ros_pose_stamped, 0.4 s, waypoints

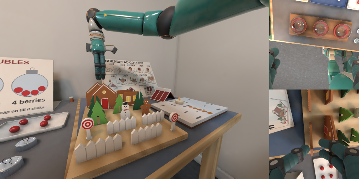R 592 -153 158, -6 1 -100, -99 16 6, 17, tips 0 -17 145, 12 16 147, -12 17 146. L 355 323 296, 0 0 -100, 0 -100 0, 126, tips 0 75 145, 12 -74 147, -12 -74 147. Base. Head -34 10. Camera 168 -52 169, 81 -55 -18, -56 -83 0
right_pose: {position: {x: 0.5923, y: -0.1534, z: 0.1579}, orientation: {x: 0.648, y: -0.761, z: -0.025, w: 0.020}}
right_gripper: {position: 0.0166}
right_thumb: {thumb_x: 0.0000, thumb_y: -0.0172, thumb_z: 0.1455}
right_index: {index_x: 0.0115, index_y: 0.0165, index_z: 0.1465}
right_middle: {middle_x: -0.0115, middle_y: 0.0166, middle_z: 0.1465}
left_pose: {position: {x: 0.3551, y: 0.3230, z: 0.2963}, orientation: {x: -1.000, y: 0.000, z: 0.000, w: 0.000}}
left_gripper: {position: 0.1261}
left_thumb: {thumb_x: 0.0000, thumb_y: 0.0751, thumb_z: 0.1454}
left_index: {index_x: 0.0115, index_y: -0.0741, index_z: 0.1465}
left_middle: {middle_x: -0.0115, middle_y: -0.0741, middle_z: 0.1465}
base: {forward: 0.0000, left: 0.0000, turn_left: 0.000}
head: {pan: -0.598, tilt: 0.177}

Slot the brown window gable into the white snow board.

right_pose: {position: {x: 0.5990, y: -0.1417, z: 0.1495}, orientation: {x: 0.638, y: -0.769, z: -0.026, w: 0.021}}
right_gripper: {position: 0.0172}
right_thumb: {thumb_x: 0.0000, thumb_y: -0.0173, thumb_z: 0.1456}
right_index: {index_x: 0.0115, index_y: 0.0169, index_z: 0.1466}
right_middle: {middle_x: -0.0115, middle_y: 0.0169, middle_z: 0.1466}
head: {pan: -0.600, tilt: 0.179}
